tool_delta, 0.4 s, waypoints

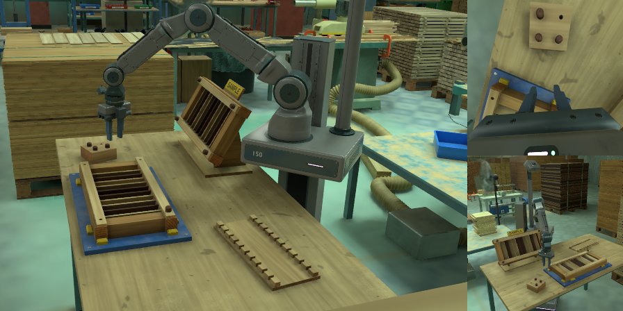R -398 627 1826, -4 100 3, 65 0 76, 34. Base. Camera 754, 1 35 94, 100 -4 0

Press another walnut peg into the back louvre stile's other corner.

R585534514500500500500 B500500500
